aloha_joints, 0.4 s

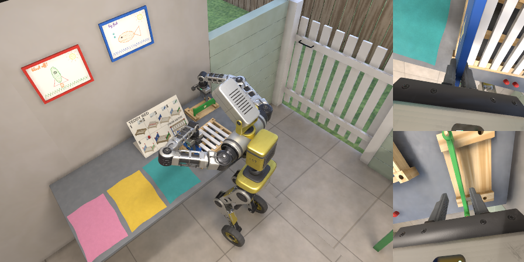R joints 95 30 -104 46 101 -84 -63, 598 -302 157, 0 -1 -100, 98 -21 0, 45. L joints 107 42 -106 127 97 -79 76, 331 130 176, 0 0 -100, -12 -99 0, 12. Torso joints 401. Base. Camera -465 923 1606, 46 -48 -75, -77 -63 -7
[1.868, 0.737, -1.854, 2.223, 1.699, -1.375, 1.323, 0.11, 1.650, 0.531, -1.819, 0.810, 1.760, -1.472, -1.094, 0.41, 0.401, 0.000, 0.000, 0.000]

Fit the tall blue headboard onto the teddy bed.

[1.848, 0.735, -1.868, 2.227, 1.666, -1.360, 1.333, 0.00, 1.650, 0.531, -1.819, 0.811, 1.760, -1.472, -1.093, 0.41, 0.401, 0.000, 0.000, 0.000]
